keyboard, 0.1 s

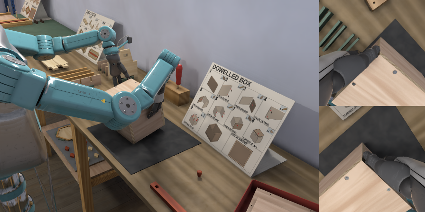R -52 554 1112, -64 42 64, 26 91 -33, 28, tips 68 90 85, 32 128 110, 6 137 117. L -137 553 1218, 50 42 -76, 27 -91 -33, 28, tips 67 -90 85, 31 -129 110, 5 -137 116. Base. Camera 739, 1 48 88, 100 -1 0

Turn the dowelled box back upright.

R> a7 r4 s4 i3 l3 x15 index 0 -2 1 middle 0 -1 1 L> a5 r4 s5 i2 l3 x15 thumb 1 1 0 index 0 2 0 middle 0 1 1
